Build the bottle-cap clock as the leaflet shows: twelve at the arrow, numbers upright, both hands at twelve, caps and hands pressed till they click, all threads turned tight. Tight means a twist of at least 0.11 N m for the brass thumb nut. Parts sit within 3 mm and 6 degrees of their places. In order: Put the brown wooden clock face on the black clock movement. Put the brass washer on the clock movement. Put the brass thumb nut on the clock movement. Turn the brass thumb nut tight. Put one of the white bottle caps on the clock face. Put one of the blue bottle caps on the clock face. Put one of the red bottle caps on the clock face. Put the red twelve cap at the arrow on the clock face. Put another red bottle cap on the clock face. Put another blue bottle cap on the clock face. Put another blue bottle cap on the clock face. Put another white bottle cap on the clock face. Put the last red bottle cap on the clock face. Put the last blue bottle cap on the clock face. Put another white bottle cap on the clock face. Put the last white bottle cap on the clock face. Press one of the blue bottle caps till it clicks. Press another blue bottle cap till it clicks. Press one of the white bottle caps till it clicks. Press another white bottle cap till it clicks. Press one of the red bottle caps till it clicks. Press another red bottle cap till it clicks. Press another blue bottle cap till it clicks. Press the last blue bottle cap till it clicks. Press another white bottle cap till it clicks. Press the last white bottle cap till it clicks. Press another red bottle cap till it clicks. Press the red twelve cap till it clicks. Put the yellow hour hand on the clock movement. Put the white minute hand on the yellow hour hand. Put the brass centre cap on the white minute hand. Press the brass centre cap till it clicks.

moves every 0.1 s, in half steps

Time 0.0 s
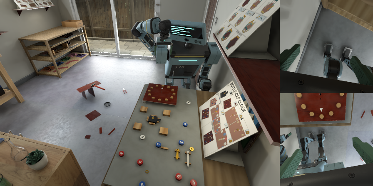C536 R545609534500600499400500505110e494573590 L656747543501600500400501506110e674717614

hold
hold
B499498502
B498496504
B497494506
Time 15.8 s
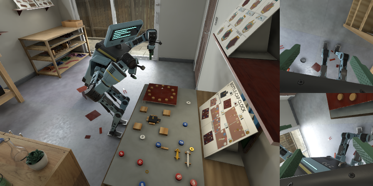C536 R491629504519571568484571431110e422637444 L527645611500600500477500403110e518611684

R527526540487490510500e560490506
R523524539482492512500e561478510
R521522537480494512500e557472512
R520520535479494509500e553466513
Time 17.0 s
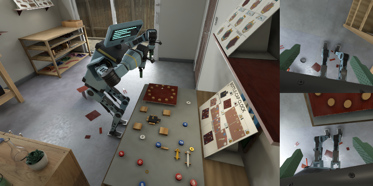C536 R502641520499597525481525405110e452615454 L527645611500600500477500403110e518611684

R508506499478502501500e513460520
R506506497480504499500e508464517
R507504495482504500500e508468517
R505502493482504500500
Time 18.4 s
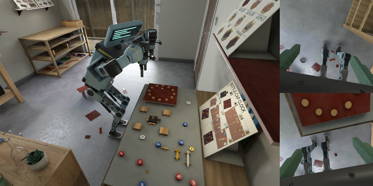C536 R505642518500600500476500403110e455602461 L527645611500600500477500403110e518611684

B503493500
B505489500
B507485500
B508482500
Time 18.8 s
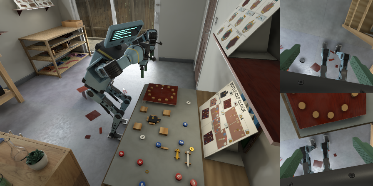C536 R505642514500600500476500403110e456602456 L528645606500600500477500403110e519611679

B509479500
B510476500
B512473500
B513470500
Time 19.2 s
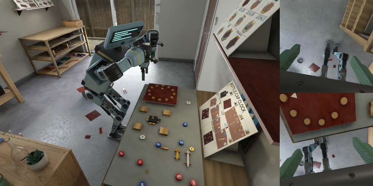C536 R507642503500600500476500403110e458602445 L529644595500600500477500403110e521611668

B514468500
B514466500
B515465500
B516463500
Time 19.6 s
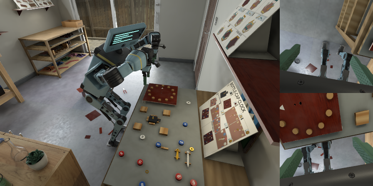C536 R510642487500600500476500403110e460602430 L532644579500600500477500403110e523611653

B517462500
B517461500
B516461500
B516461500
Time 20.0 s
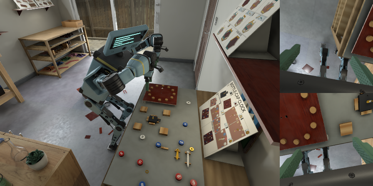C536 R513642469500600500476500403110e464602412 L535645561500600500477500403110e527611634

B516462500
B516463500
B516464500
B515466500
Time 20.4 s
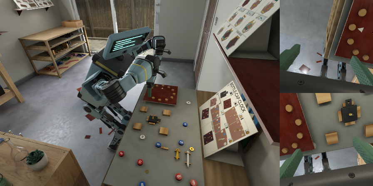C536 R516642451500600500476500403110e467602394 L538645544500600500477500403110e530611617

B514468500
B513470500
B512472500
B511475500
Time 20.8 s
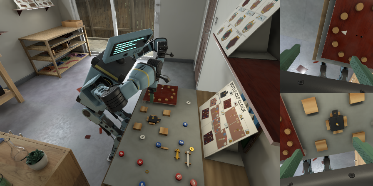C536 R519642437500600500476500403110e469602380 L541645529500600500477500403110e532611603

B510478500
B508481500
B506484500
B505488500
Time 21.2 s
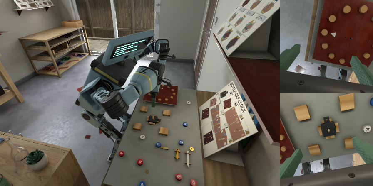C536 R520642428500600500476500403110e471602371 L543645520500600500477500403110e534611594

B504492500
B502496500
hold
hold
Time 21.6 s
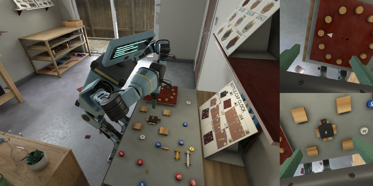C536 R521642425500600500476500403110e471602368 L543645518500600500477500403110e534611591

hold
hold
hold
R492510497500490500460 L482514498500492500460
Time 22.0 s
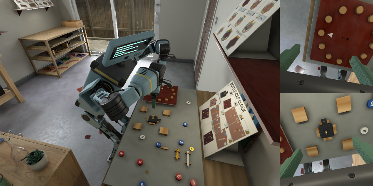C536 R521642425500600500476500403110e471602368 L543645518500600500477500403110e534611591

R483522492500478500460 L464530495500478500460
R477530489500462500460 L446546493500452500460
R478532487500450500471 L435556491500426500460
R481526491500456500500 L434560493500414500464
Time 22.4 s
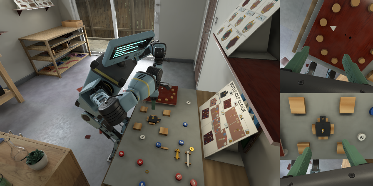C536 R517648423500600500503500400061e469607365 L532654516500600500510500401066e534612592

R487520494500470502500e491510491 L444556495500416500500e499492496
R494512497500484502500 L460546495500436500500
L476536497500458500500
L488522498500478502500
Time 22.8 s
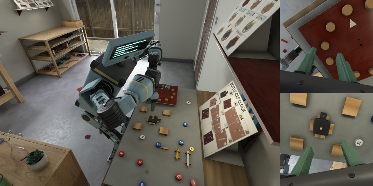C536 R515651422500600500517500402060e468608363 L523664515500600500556500417044e534611591

hold
L500500500500500500500
hold
R503500504500500500484 L500502500500500500500
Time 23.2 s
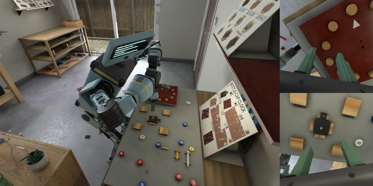C536 R515651422500600500517500401060e468608363 L523665515500600500558500419044e535612591

R516504518 L500514500500494500500
R529510538 L500530500500486500500
R550516563500496500500 L500542502500478500500
R566522583500494498500e582488563 L500544502500474500500
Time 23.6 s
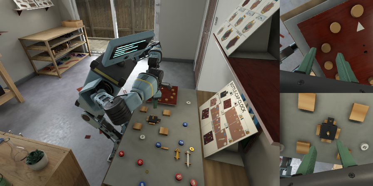C536 R521653430499600500518500402044e477607369 L523671515500600500566500425044e535614591

R572526592500490498500e585488576 L502536502500482500500
R574526595500488500500e584496582 L500526500
R574528595500488500500e581506587 L500514500
R574530595500486498500e574510593
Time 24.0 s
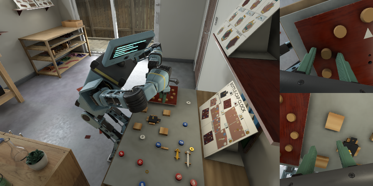C536 R537658451499600500526500403044e495606387 L523677515500600500572500430044e536617591

R574532595500484498500e566514596
R574532593500484498500
R573536590500484498500
R568540584500484498500
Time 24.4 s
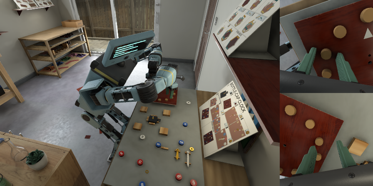C536 R553665471499600500537500407044e508611408 L523677515500600500572500430044e536617591

R548546561500488498500
R526548534500494498500
R513542512
R504534501
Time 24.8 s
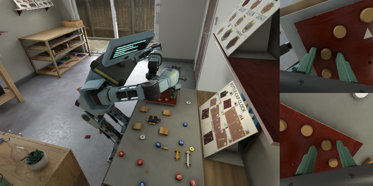C536 R560675480500600500542500409044e513617419 L523677515500600500572500430044e536617591

R500518498
R500506500
R500500500500498500500
hold
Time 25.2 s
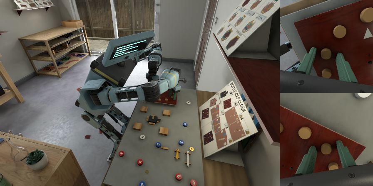C536 R560677480500600500543500410044e513619419 L523677515500600500572500430044e536617591

hold
R500500500500500500466 L500500500500500500466
hold
hold
